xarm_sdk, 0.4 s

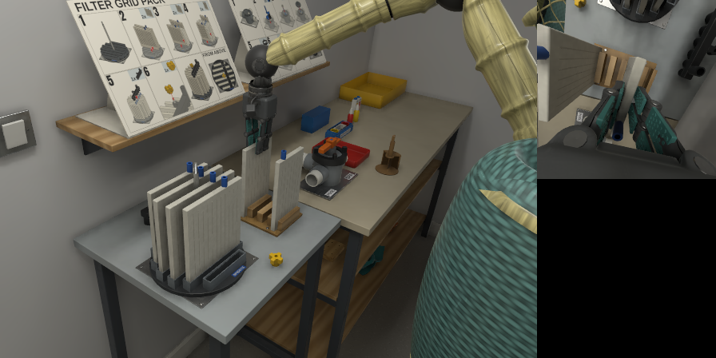R 770 21 222, 0 1 -100, 95 30 0, 20. Camera -89 699 734, 66 -56 -49, -62 -78 6
arm.set_servo_cartesian([770.3, 20.9, 222.4, 179.9, -0.3, 107.5])
arm.set_gripper_position(148)

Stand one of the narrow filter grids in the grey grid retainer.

arm.set_servo_cartesian([770.5, 20.7, 223.1, 179.9, -0.4, 107.5])
arm.set_gripper_position(0)
